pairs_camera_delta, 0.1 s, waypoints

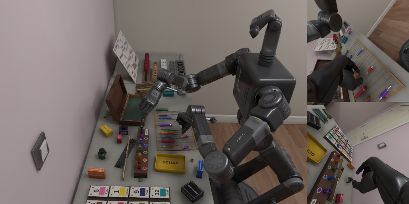R -42 65 1294, -49 79 37, -20 31 -93, 11, tips 15 29 124, 15 66 125, 7 43 74, -10 40 66, -22 39 59. L 159 150 1411, -30 79 53, -6 54 -84, 6, tips 15 -32 124, 16 -62 126, 6 -44 74, -10 -40 66, -21 -39 60. Base. Camera 980, 2 -83 -56

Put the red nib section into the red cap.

R: position x=+0 y=+0 z=+0 grip=+1 thumb thumb_x=+0 thumb_y=+0 thumb_z=+0 index index_x=+1 index_y=-1 index_z=+0 middle middle_x=+0 middle_y=+0 middle_z=+0 ring ring_x=+0 ring_y=+0 ring_z=-1 little little_x=+0 little_y=+0 little_z=+0 | L: position x=+16 y=+2 z=+23 rotation rx=+0.8 ry=-1.9 rz=-1.4 grip=+1 thumb thumb_x=+0 thumb_y=+0 thumb_z=+0 index index_x=+0 index_y=-1 index_z=+0 middle middle_x=+0 middle_y=+0 middle_z=+0 ring ring_x=+0 ring_y=+0 ring_z=+0 little little_x=+1 little_y=+0 little_z=+0 | base forward=-1 left=+0 turn_left=+0.0
